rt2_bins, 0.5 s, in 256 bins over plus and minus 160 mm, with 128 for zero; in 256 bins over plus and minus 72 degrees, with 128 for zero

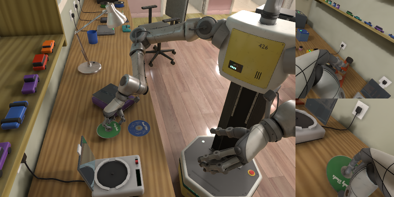R 594 -379 792, 4 12 -99, 96 -28 1, 27, tips 15 20 122, 17 80 124, 7 47 69, -11 46 60. L 628 121 1114, 29 -83 -48, -94 -34 4, 104, tips 9 10 133, 25 -112 135, 7 -113 135, -11 -113 131. Camera 1035 274 1600, -56 -54 -63, -70 71 1

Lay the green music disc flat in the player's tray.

0 150 168 172 128 129 130 225 128 128 128 128 128 128 128 128 128 128 128 128 128 128 128 128 128 128 0 128 128 128 128 128 128 128 128 128 128 128 128
